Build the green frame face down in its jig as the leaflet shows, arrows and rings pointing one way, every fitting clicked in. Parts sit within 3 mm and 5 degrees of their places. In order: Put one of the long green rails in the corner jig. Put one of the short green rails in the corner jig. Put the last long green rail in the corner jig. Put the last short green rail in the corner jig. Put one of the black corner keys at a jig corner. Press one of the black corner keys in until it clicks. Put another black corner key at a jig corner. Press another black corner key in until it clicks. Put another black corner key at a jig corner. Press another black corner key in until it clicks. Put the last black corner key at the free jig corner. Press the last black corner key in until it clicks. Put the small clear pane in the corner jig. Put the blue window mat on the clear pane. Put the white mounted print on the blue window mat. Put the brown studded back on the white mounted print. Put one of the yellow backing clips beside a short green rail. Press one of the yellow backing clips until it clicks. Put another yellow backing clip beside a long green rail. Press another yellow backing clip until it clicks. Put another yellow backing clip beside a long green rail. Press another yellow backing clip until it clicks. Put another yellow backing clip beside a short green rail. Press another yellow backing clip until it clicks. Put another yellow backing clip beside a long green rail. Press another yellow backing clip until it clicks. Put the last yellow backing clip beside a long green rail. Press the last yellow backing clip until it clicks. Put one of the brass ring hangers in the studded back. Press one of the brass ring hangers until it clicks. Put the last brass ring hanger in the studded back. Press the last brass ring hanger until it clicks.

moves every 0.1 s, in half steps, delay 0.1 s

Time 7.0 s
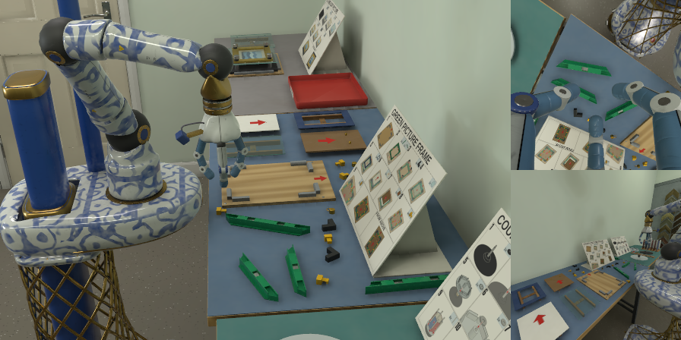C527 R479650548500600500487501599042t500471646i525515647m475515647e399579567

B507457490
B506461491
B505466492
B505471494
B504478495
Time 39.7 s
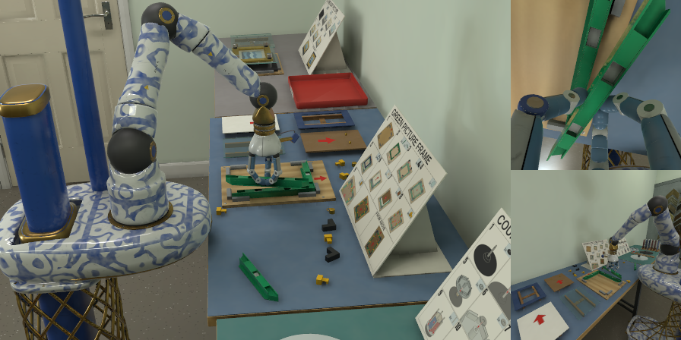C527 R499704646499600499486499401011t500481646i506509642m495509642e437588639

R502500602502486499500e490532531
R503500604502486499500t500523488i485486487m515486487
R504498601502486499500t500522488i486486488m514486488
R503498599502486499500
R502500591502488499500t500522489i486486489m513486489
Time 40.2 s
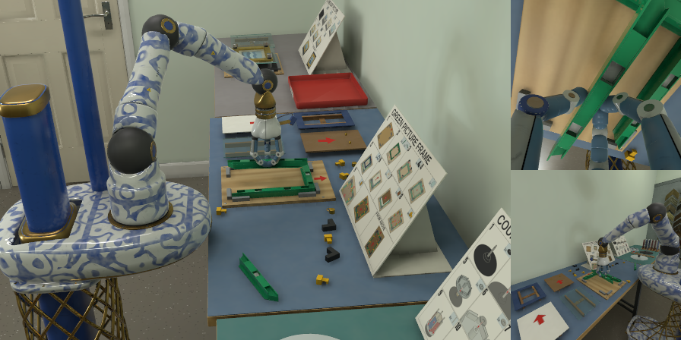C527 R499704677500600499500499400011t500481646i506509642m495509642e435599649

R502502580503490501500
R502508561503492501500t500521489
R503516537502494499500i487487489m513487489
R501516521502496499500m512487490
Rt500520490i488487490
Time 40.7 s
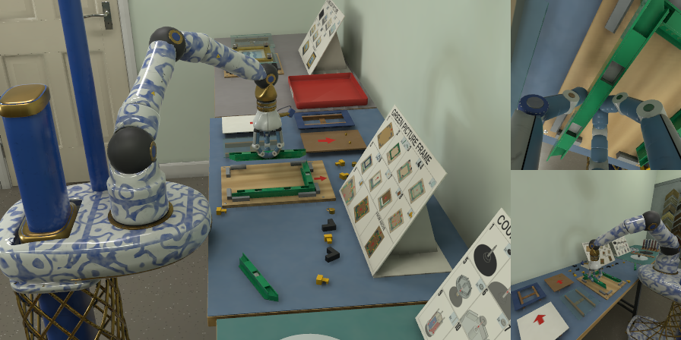C527 R500707691499600499507499400011t500481646i506509642m495509642e437606654

hold
hold
R500500500
Rm511487491
R502500499502500499500
R501504497508500499500
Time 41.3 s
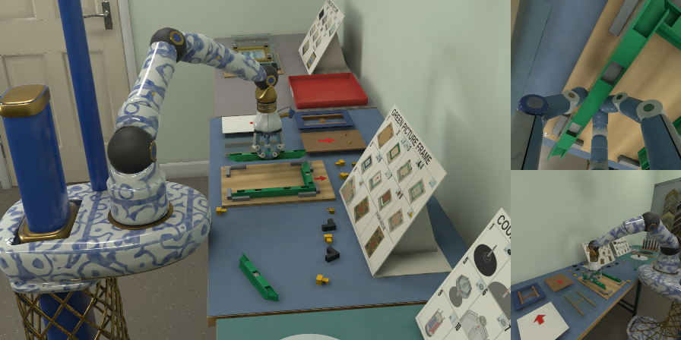C527 R500707692499600500507500400011t500481646i506509642m494509642e437607654

R500512496513500500500i489488490
R500514496511498500500
R501514497m511488491
R500514500i489488491
R499516498
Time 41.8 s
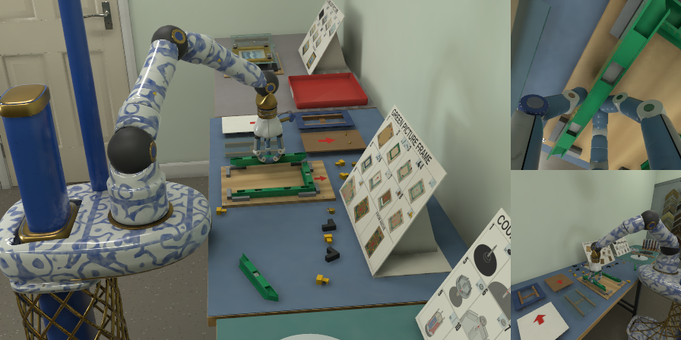C527 R500711691499600507508507401011t500481646i506509642m494509642e439605653

R501514497
R501512497
R501512497
R500512496
R499510498
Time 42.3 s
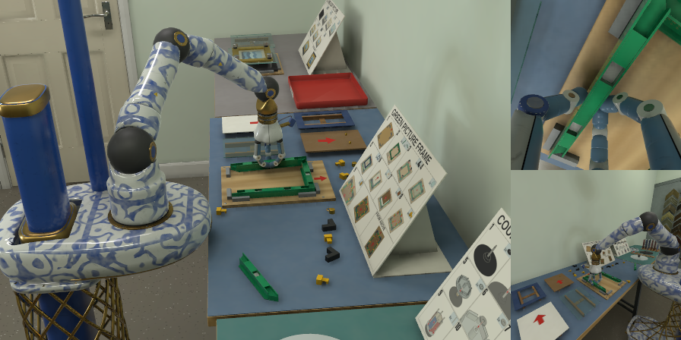C527 R500715690499600507508507401012t500481646i506509642m494509642e439607654

R500506500
hold
hold
R500500500i488489491m511489491
Rt500513493i495493495m505493495e493504505
Rt500500498i508501502m492501502
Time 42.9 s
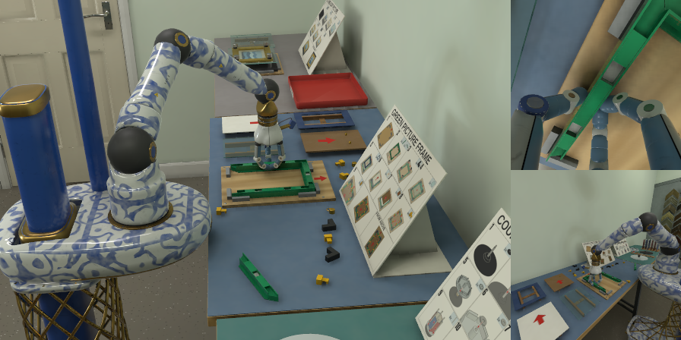C527 R500716690499600507508507401012t500481646i506509642m494509642e440608654

Rt500490500i518507504m482507504
Rt500489501i519507505m480508505
Rt500490501i518505503m482505503
Rt500496501i510502502m490502502
Ri507501501m495500501
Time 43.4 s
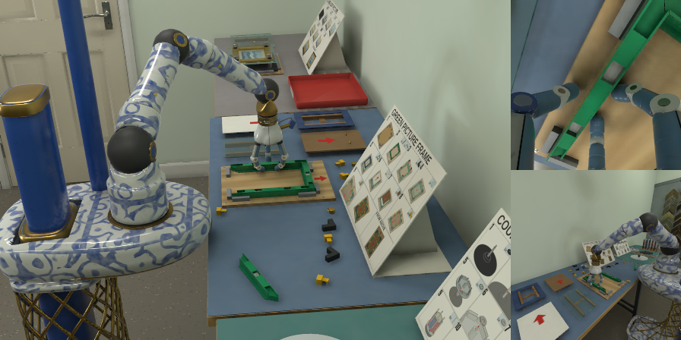C527 R500716690499600507508507401044t500469647i525515646m474516646e439608654

R500498500t500501500m500499500
R499480498m502499500
R500458494500502500500i502501501
R498448473500508500500i498500500
R496452448498516501500i497499500
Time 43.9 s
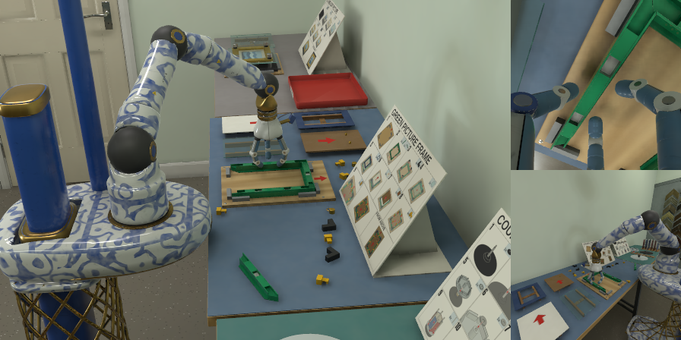C527 R500710689500600507507507400047t500470647i530516647m473515647e438605653

R495468423498520501500
R495486406498522501500
R493496396496524501500i499500500
R495500395496526501500e494470472
R494500393496526501500e498472473
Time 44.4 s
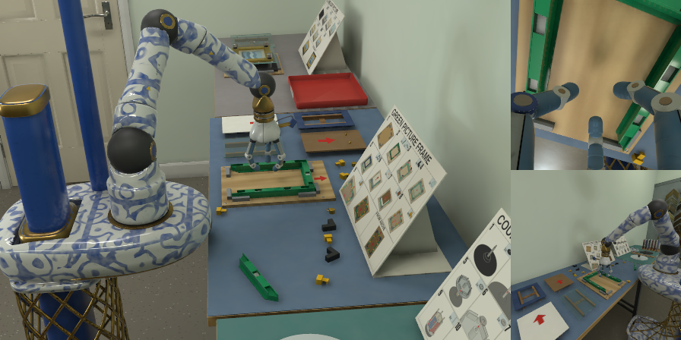C527 R499704666501600506487506401045t500470647i527515647m474515647e435593644

R494500393496524501500e504472471
R495502395498524501500e508474471
R495502395498524501500
R494500393496524501500
R493500396497524503500
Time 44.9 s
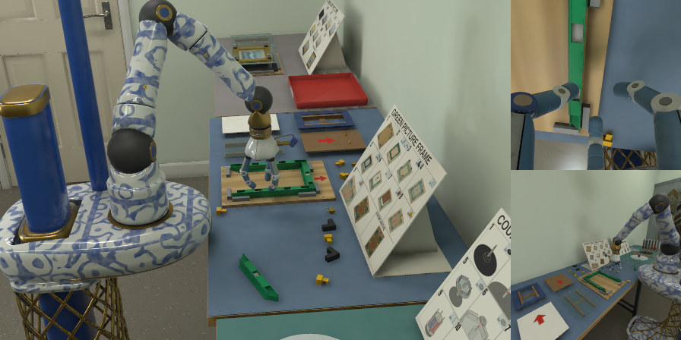C527 R497704634502600504462505407045t500470647i526515647m474515647e437583634

R495502395497526503500
R495502395496526501500
R495500395496524501500e523490476
R495500395496524501500e528494477
R495500395496524501500e534494472
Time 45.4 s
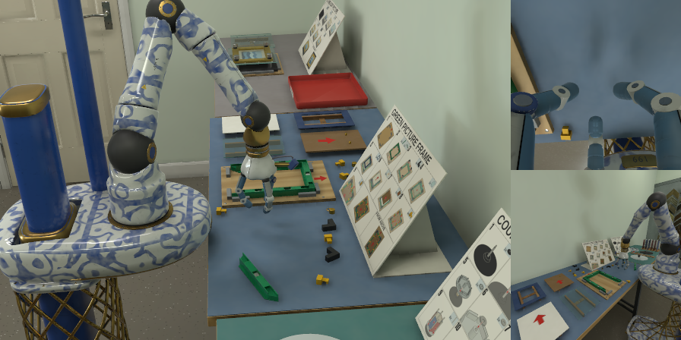C527 R495704609501600503444503417045t500470647i526515647m474515647e443580626

R495500395498524501500e538496471
R496500397498524501500
R496502397496524501500
R495500395496524501500
R495500395496524501500
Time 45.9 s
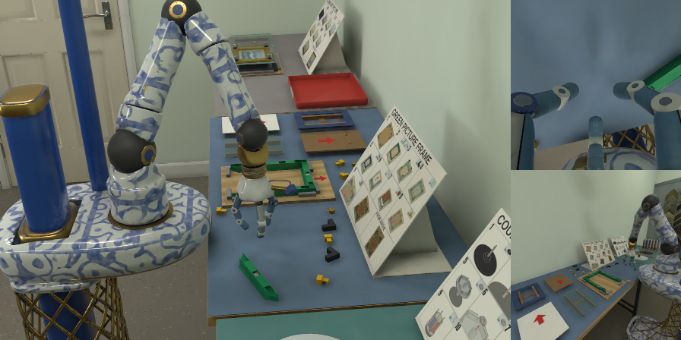C527 R494704580501600502426502432045t500470647i526515647m474515647e454579617

R496502397496524501500
R495504401498524501500
R496514416498520501500
R497524430498518501500
R499530458498514501500
